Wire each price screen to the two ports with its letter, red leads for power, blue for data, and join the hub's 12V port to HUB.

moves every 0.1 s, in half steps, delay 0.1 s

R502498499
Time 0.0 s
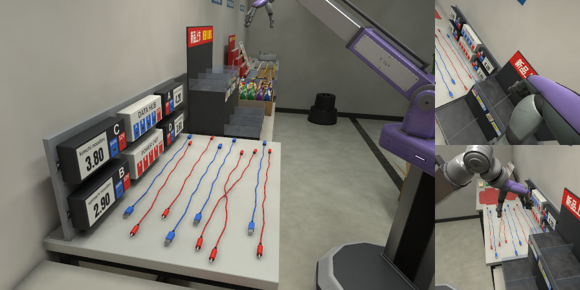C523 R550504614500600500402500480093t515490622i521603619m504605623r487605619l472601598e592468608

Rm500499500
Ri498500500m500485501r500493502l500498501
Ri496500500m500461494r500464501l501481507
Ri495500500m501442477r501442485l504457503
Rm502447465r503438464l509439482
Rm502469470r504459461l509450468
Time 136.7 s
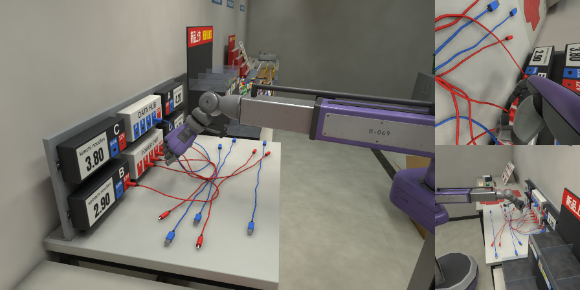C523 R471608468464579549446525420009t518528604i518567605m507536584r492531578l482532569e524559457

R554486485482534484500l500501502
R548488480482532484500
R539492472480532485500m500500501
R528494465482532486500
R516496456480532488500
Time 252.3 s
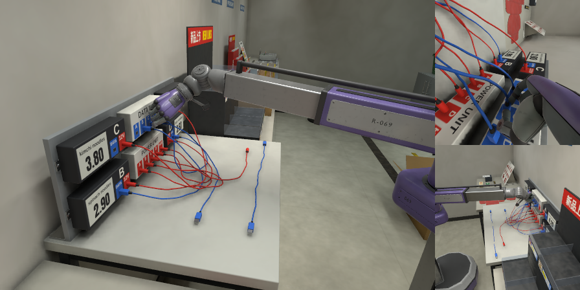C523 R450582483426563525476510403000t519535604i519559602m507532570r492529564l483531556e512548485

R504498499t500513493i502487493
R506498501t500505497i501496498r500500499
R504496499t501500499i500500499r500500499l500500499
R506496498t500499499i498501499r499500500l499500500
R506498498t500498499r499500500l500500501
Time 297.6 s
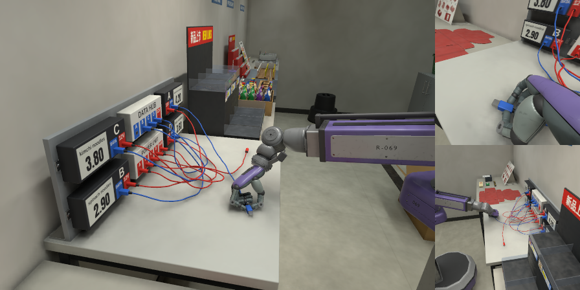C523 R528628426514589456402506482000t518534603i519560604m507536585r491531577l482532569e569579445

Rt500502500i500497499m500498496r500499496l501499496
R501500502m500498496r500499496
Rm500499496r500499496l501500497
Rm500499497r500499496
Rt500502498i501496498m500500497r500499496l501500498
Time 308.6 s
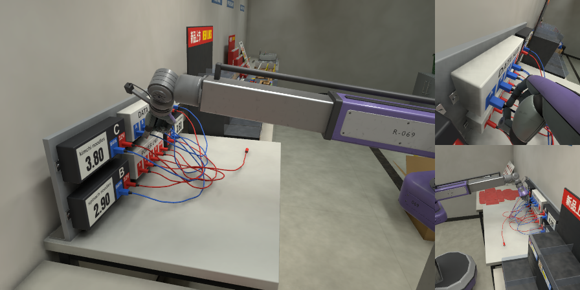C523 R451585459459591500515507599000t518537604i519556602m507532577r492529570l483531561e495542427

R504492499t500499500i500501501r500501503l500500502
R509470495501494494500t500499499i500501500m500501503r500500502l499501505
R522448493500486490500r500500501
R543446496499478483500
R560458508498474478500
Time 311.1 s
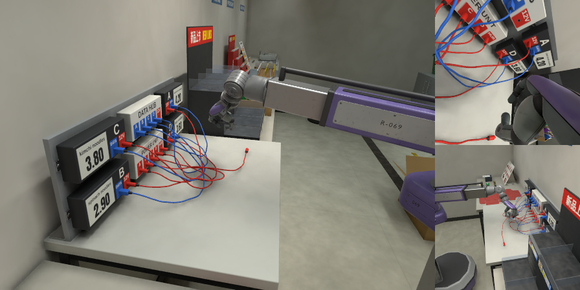C523 R513594505532587538420503560007t517529604i518566605m506536587r491531578l482532570e545551461

R551540541521470488500
R552542540524470489500
R551544541524470491500
R551548541524472491500
R549554540524472491500
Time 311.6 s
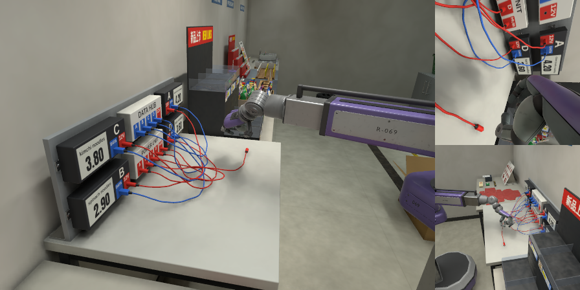C523 R526605517526574562407502537007t517529604i518566605m506536587r491531578l482532570e562566465

R548558538523472494500
R540554532520474497500
R531546524516480498500
R518528514509488498500
hold
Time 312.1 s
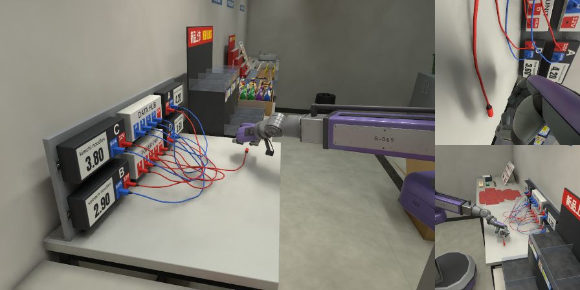C523 R535618526515561578401502517007t517529604i518566605m506536587r491531578l482532570e575580468

hold
hold
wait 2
R499500498
hold
R500500500
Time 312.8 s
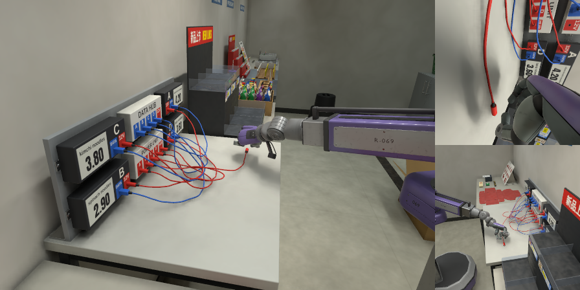C523 R535618526514561578401502516007t517529604i518566605m506536587r491531578l482532570e575580468

hold
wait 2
R500516513503504500500
R501534527503506500500
R502542529
R502536519500502500500
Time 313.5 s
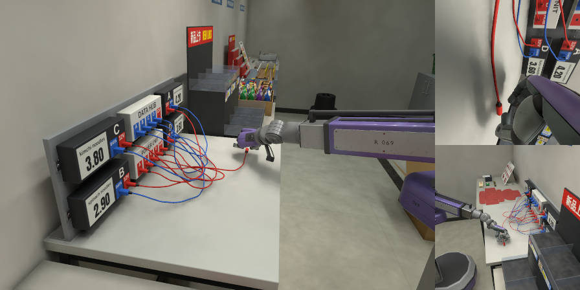C523 R536624530516560579402501519007t517529604i518566605m506536587r491531578l482532570e574585472

R502522509500502500500
hold
hold
Rt500502500i500499501
Rt500505500i500496500
R500500500
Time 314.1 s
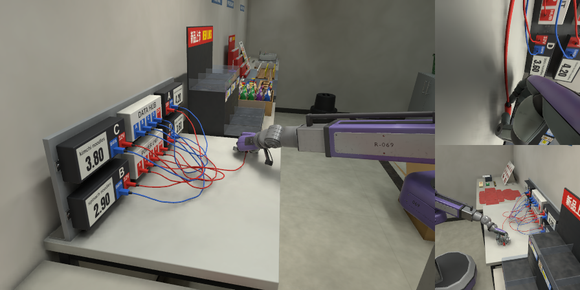C523 R536627531517560578402501520005t517531604i518565605m506536587r491531578l482532570e573588473

Ri501495499
Rt500502500i501495499
Ri501495499
Rt501502500i501495499
Rt500499499i500499499
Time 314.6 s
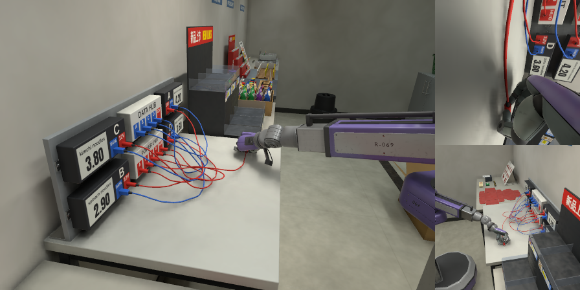C523 R536627531517560578402501520000t517535604i519560604m506536587r491531578l482532570e573588473

Rt500501498i500497498m500500498r500500498l501500499
Rt501503497i501495497m500498496r500499496l502500497
Rt501505497m500498496l502499496
R502502499m500498496r500499496l502499496
Rt500506498i501494498m500498496r500499496l502499496
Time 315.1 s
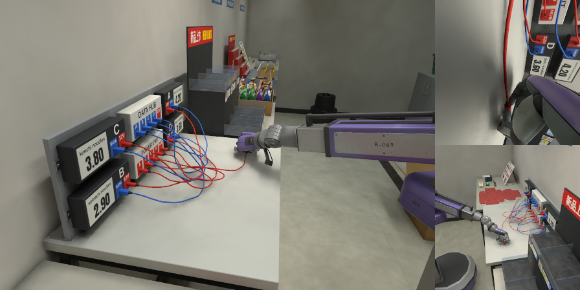C523 R536627531517560578402501520000t518536603i519559603m506534583r491531575l483531566e573588473

Ri501494497m500498496r500499496l501499496
Ri501493497m500499496r500499496l501499496
Rm500499496r500499496l501499496
Rm500499496r500499496l501500497
Rm500499496r500499496
Rm500499496r500499496l500501499
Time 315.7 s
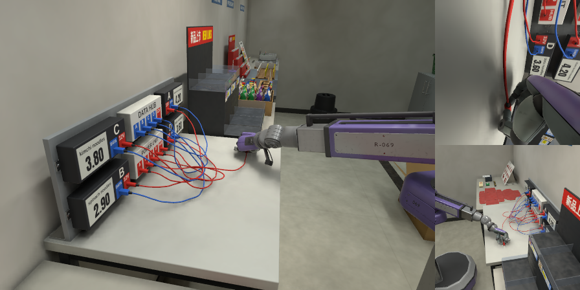C523 R536627531517560578402501520000t517536604i519559604m507532577r492529570l484530560e573588473

hold
R500486500500498500500m500500497r500500496l500501499
R499458498500492500500
R493430495500484500500t501504497i501495497m500501498r500500497l500501499
R485416491500476500500t501502498i501497498m500501498
R476410486500470500500m500501501r500501498l500500502
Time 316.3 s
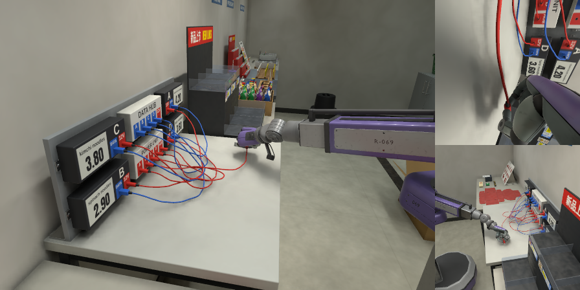C523 R535618531511560579401501513000t518536604i519559604m507532572r492528566l483531557e576578473

R468414482500464500500t500503498r500501499
R464416480500460500500i501495498
R462420481500458500500t500504498m500500499r500500498l501500501
R461420480498458501500t500505497i501494497l501500500
R460424478498460501500i501493497m500500498
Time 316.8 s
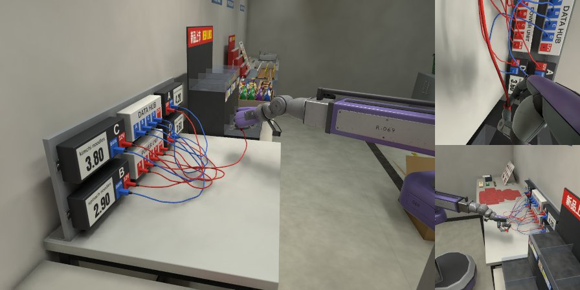C523 R526598527488560579401502484000t518536604i519559604m507533572r492529565l483531558e577564476

R456430476500460503500l501500500
R450438473500460500500
R446446471500458500500m500500499
R444456468498458501500
R439466464498460501500
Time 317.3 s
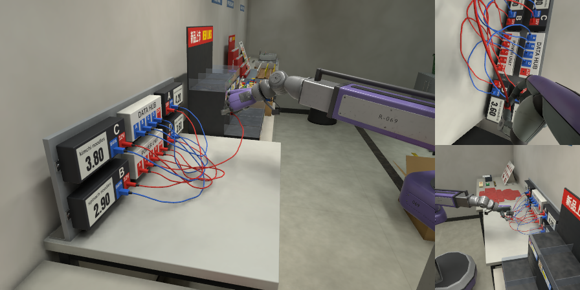C523 R512580519459561568415501448000t518536604i520559604m507533570r492529565l483531557e572548484

R433474461497460500500
R428482460499460498500
R425490457499458498500
R422496457497458500500
R422500457497460500500
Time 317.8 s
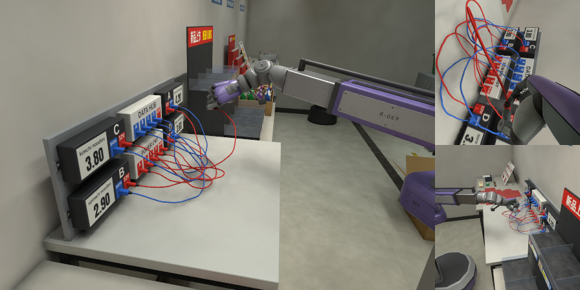C523 R494575508439561550438501422000t518536604i520559604m507533570r492529565l483531557e556544491

R421510465500460500500
R422524475500460500500
R426534487497462500500
R438538498497470500500
R460532504500480500500
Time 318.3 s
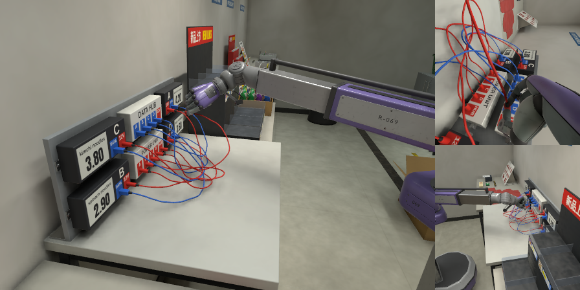C523 R473580501426562526467501405000t518536604i520559604m507533570r492529565l483531557e535549500

R481516502500490500500i500495497
Rt500503498i500497498m500500501
Rt500502498m500500503r499501500l500500502
Rm500500504r499501501l500500503
Rm500500504r499501502l500500504
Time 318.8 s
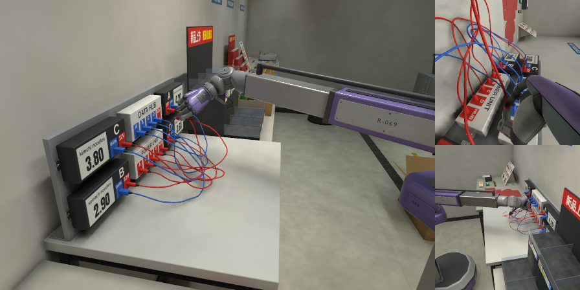C523 R469583501425562521474500404000t518536604i519559604m507533572r492529565l483531558e532551502

Rm500500503l501500504
R503496500
hold
hold
R503498498
hold
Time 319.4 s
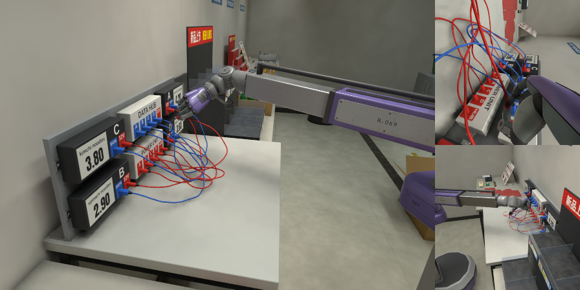C523 R470583501425562521474500404000t518536604i519559604m507533575r492530568l483531561e532551502

Rm500501501r500500499
B501499500
B508497500
B518493500
B523490500
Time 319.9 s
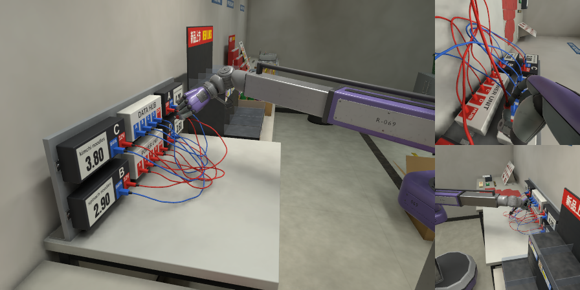C523 R467583502424562521474500404000t518536604i519559604m507533576r492530569l483531561e528551503

B517492500
hold
hold
hold
hold
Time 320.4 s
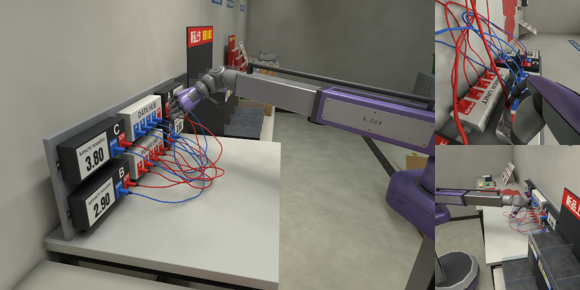C523 R462583503425562521474500404000t518536604i519559604m507533576r492530569l483531561e524550504

hold
hold
hold
R491498502500498503500r500500499
R480498503501498504500t500505497i501493497m500500499r500500498l501500500
R472498504501496504500i501493496m500499497r500500496l501500498
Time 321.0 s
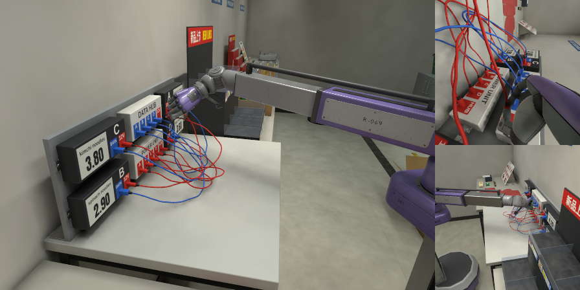C523 R459583504424561520474500403000t518536604i519559604m507533576r492530569l483531561e522551505

R474496506501496504500t500506497m500499496
R481496505501498504500m500499496r500500496l501500498
R488498502
R493498498
R494498499
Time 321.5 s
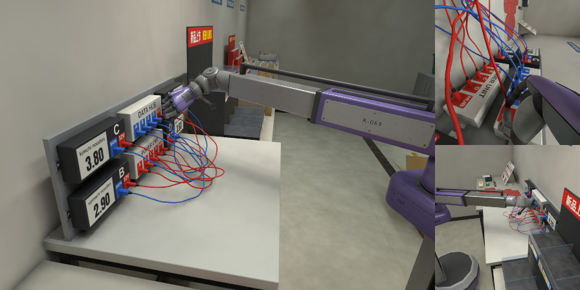C523 R455583505422559519476500403000t517536604i519559604m507532571r492530565l483530558e518552507

R494498499m500500499r499499498l500501499
R494498499t501508495i502492496
Rt501510494i502491495
Rt501511494i502490495
Rt501512493i502488494r500500499
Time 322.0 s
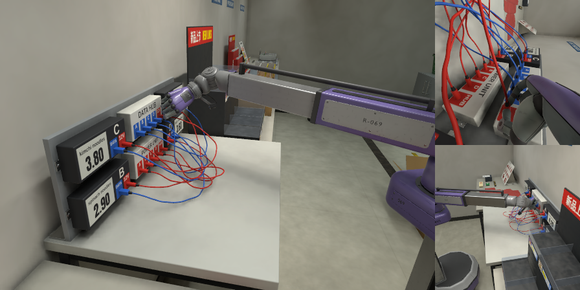C523 R454583505422559519476500403000t518536604i520558603m507532570r492529564l482531556e517552507

Rt501514492i502487493l501500501
Rt501515491i502487492
hold
R496498498t502522484i504482486
R493500498t503526479i504478481
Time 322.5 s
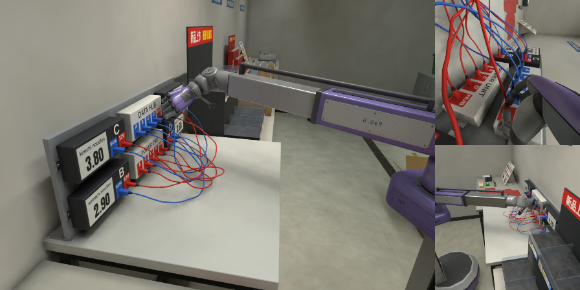C523 R454583505422559520476500403000t518536604i521557603m507532570r492529564l483531557e517552507

R492500499
R489500499t503528478i505478481
R489500499t503528477
R489500499
R487500500
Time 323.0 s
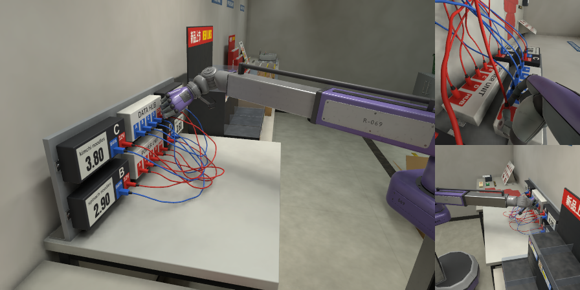C523 R453583505422559519476500403000t518536605i519557603m507532570r492529564l483531557e516552507

hold
hold
hold
R496500498
R503498498t502522483i504482487
R506498498t500508495i501493496
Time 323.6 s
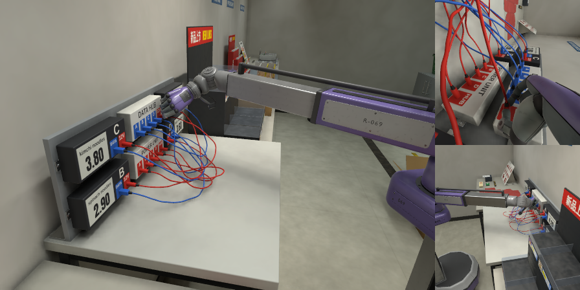C523 R453583505422559519476500403000t518537605i519557603m507532570r492529564l483531557e517552507

R506496498t500499500i500501500r500500499l500500499
R506496498r500500499l500500499
Rt500498499r499500500l500500501
R506498498t500499499i500500499r500500501l500500501
R506498498t500496501i500502500
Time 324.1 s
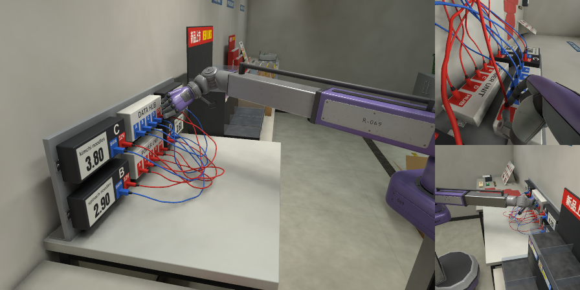C523 R454583505422559519476500403000t518534605i519559604m507532570r492529564l482531556e517552507

Rt500496500i500503500
Rm500500501l501500501
Rt500500499m500501508r500500503l501500506
Rt499502499i499501501m500502509r499501510l500500509
Rm500503510l500501510
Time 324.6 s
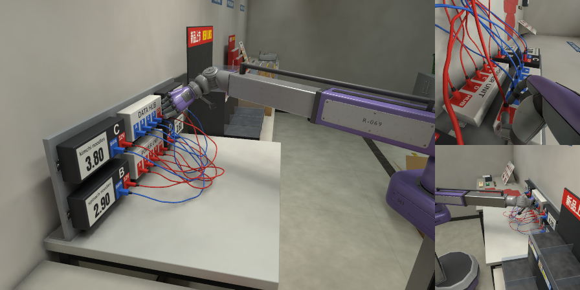C523 R455583505422559519476500403001t518531605i519562604m507533576r492529569l482531561e518552507

R502500499m499503509l500501505
R500506497m499502507r500501503l500502504
R499506498t500504499i501497499m499502505r500502503l500501505
Rt500505500i501495499m500501503
R502498499r500501502
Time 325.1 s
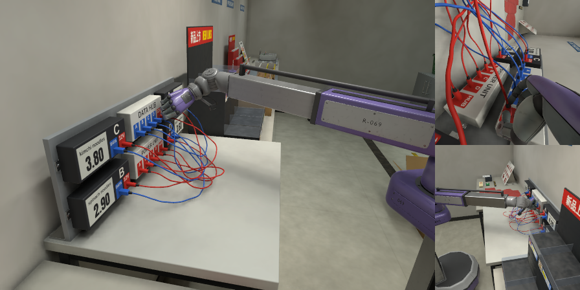C523 R454584505422559519476500403000t518535604i519561604m506536586r491531577l482532570e518553507

Rt500501500i499500500
Rt500502498i500497498m500500499r500499499l501500499
Rt501505496i501493496m500498496r500499496l501499497
Rt501508494i502490494l502499496
R502498499t501508495i502492495m500498496r500499496l502499496
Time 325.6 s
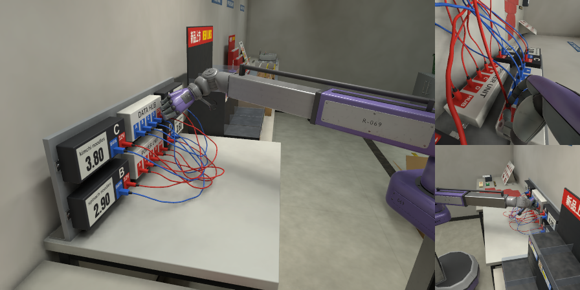C523 R454584505422559519476500403000t518536603i519559604m506535584r492531576l482531568e518553507

Rt501510495i502491495m500498496r500499496l502500496
Rm500498496r500499496l501499496
Rm500499496r500499496l501499496
Rm500499496r500499496l501499496
Rm500499496r500499496
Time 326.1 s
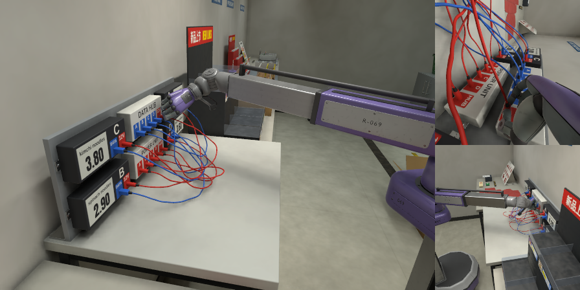C523 R454584505422559519476500403000t518536604i519559604m506533578r492529570l484530561e518553507

Rt502512493i502488493m501499496r500499496
R500496497t503520487i504481486r500500496l500501499
R498496497t504526480i506477480m500500497r500500496
R493496498m500500497l500501499
R489498499t504528478i506477480r500500496l500501499
R484498500t503528478i506478481m500500497
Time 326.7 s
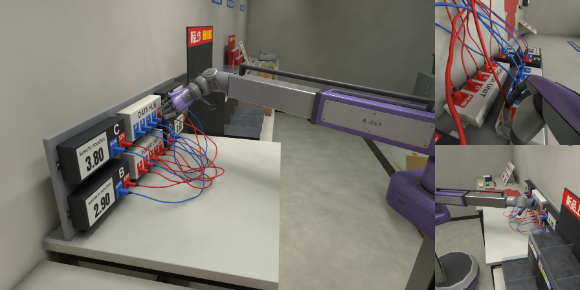C523 R454584505422559519476500403000t519536604i519557603m507532573r492529567l483531558e517553507

R482500499m500501498r500500497
R480502501
R478502502
R478504502
R483504501
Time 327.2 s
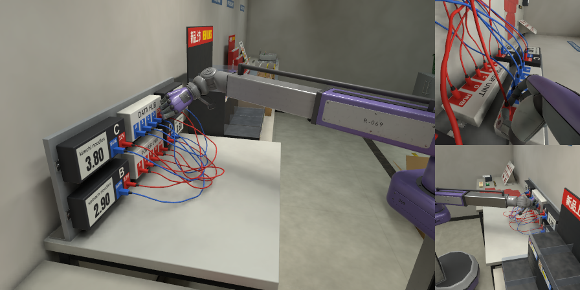C523 R453584505422559519476500403000t521536604i519557602m507533570r492529565l483531557e515553507

hold
hold
R493502501
R502500499t500522484i504483487
R506498498t500508495i502493496r500500499l501500500
R508498497t500499500i500500499r500500501l500500501
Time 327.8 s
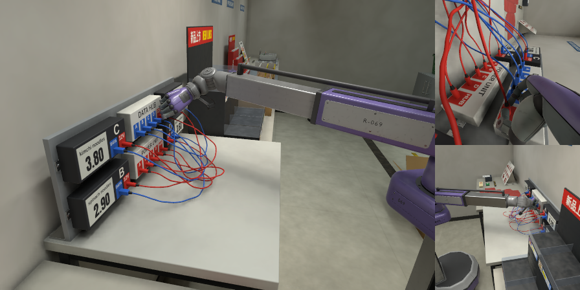C523 R453584505422559519476500403000t521536605i519557602m507533570r492529565l483531557e516552507

Ri500501500r499500500l500500501
R505498496t501499499i499500499r500500499l500500501
R503496498t501499499i500500499r500500499l500500499
R506492498t501499499
R512476496t499495499i499504500m500500502r500500501l500500501
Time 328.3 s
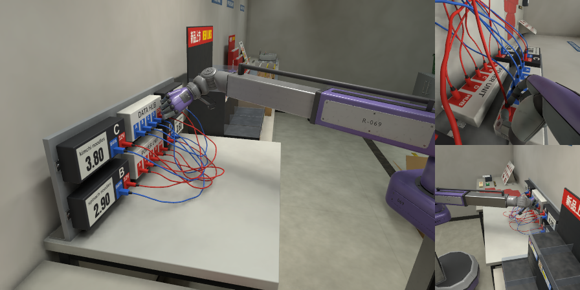C523 R453583505422559519476500403000t521534605i519559603m507533570r492529565l483531557e517552507

R527458492t498497499i499503501m500501506r500500503l500499504
R558450487t498496500i499506502m500500503r499501505l500500506
R588454482t498495500i499507502m500500507r499501506l500501508
R608468478t498492500i499509501m499501505l500501505
R612486477t497491501i498511501m499503509r500501503l501500506
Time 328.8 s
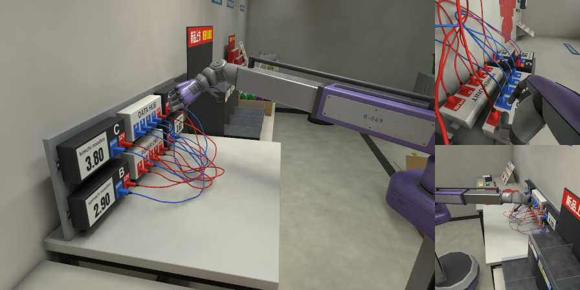C523 R467574502422559520476500403007t519528604i518567604m507533576r491530571l482531563e532544503

R615496478t497490503i498511501m499503508r500501503l500500505
R611498479t498489506i498511506m500501503r500501503l500501505
R599500480t498488510i498511510m500501503r500501503
R576500483t499489512i499511514m500501503r500501503
R544500491t499489511i500511511m500501503r500500502l500501502
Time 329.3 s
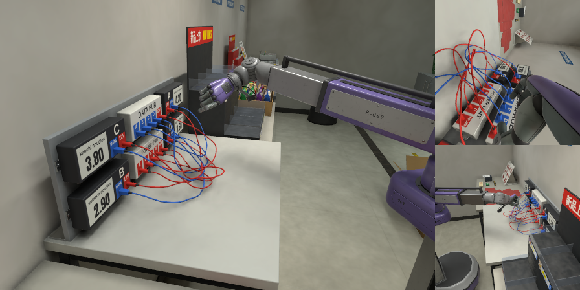C523 R493573496421559520476500403034t515511613i515584613m506536584r492531577l482532569e556544496

Rt502489507i501510505
R502500499t502489503i500510500
Rt502488501i500510498
Rt501490500i500508498
Rt499494500
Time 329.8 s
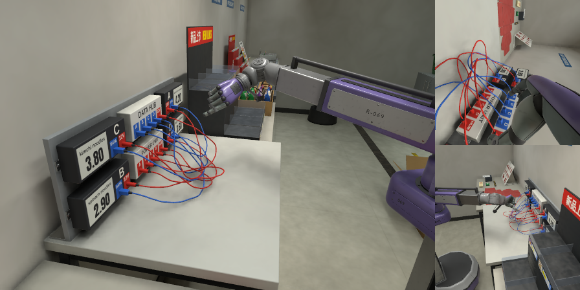C523 R497573496422559519476500403059t517494622i515601619m506536587r492531578l482532570e558544496

Rt498498500
hold
Rt499500500
hold
hold
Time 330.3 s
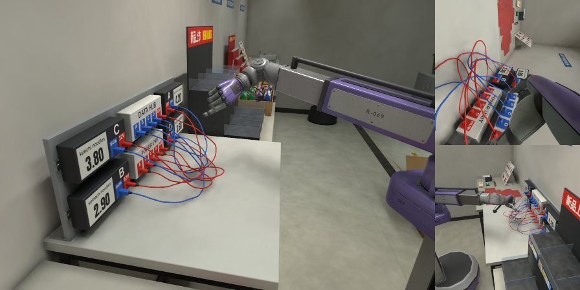C523 R497573496422559519476500403064t515490622i515603619m506536587r492531578l482532570e558544496

hold
hold
hold
hold
hold
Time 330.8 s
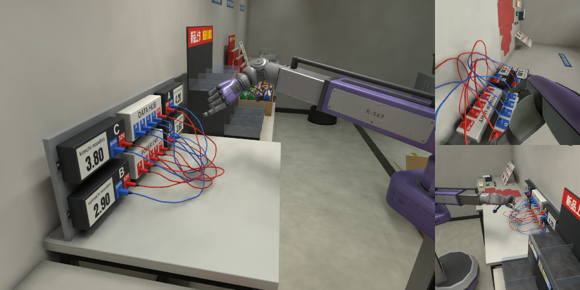C523 R497573496422559519476500403064t515490622i515603619m506536587r492531578l482532570e558544496

done
